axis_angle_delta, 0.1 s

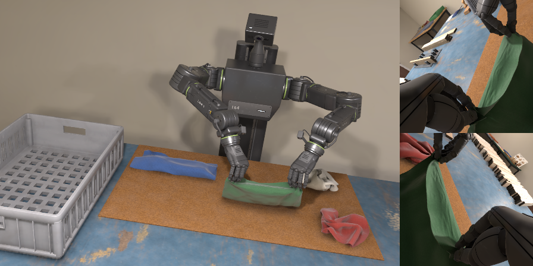R 661 -30 115, -1 0 -100, 79 61 -1, 0, tips 13 31 105, 18 42 105, 3 41 107, -11 39 103, -23 40 91. L 671 158 132, 0 0 -100, -79 61 0, 0, tips 16 -39 103, 19 -50 105, 5 -40 106, -10 -38 102, -23 -40 92. Base. Camera 1856 -92 807, -91 -6 -41, -11 99 10

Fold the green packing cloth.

right position: 2.2 0.0 -1.9; rotation: -0.04 -0.30 -0.95 2.1; gripper: 0.0; thumb: 0.3 2.5 -1.1; index: -0.2 -1.3 -0.6; middle: 0.1 -0.8 -0.5; ring: 0.0 0.0 0.0; little: 0.0 0.0 0.0
left position: 2.4 0.1 -2.1; rotation: -0.26 -0.16 0.95 1.6; thumb: -0.1 -1.4 -0.7; index: -0.2 1.0 -0.3; middle: -0.1 0.7 -0.4; ring: 0.0 -0.1 0.0; little: 0.0 0.0 0.0
